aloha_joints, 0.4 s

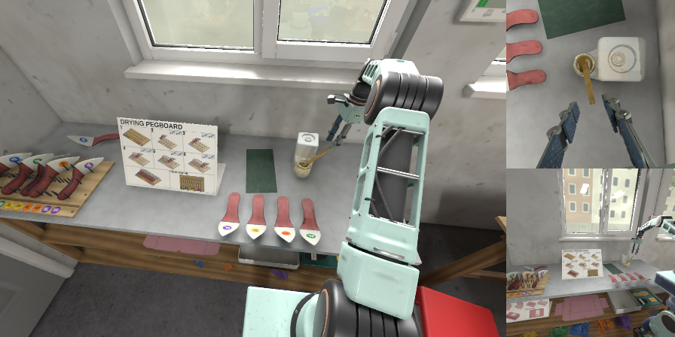R joints 13 57 -1 53 10 73 64, 668 -116 202, -2 16 -99, 99 15 1, 46. Torso joints 409. Base. Head 6 49. Camera -2 143 762, 66 7 -75, 10 -99 0
[0.232, 1.002, -0.024, 0.924, 0.175, 1.274, 1.117, 0.33, 0.409, 0.000, 0.000, 0.000, 0.101, 0.852]

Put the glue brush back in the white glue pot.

[0.221, 1.053, -0.024, 0.854, 0.163, 1.319, 1.113, 0.26, 0.408, 0.000, 0.000, 0.000, 0.098, 0.850]
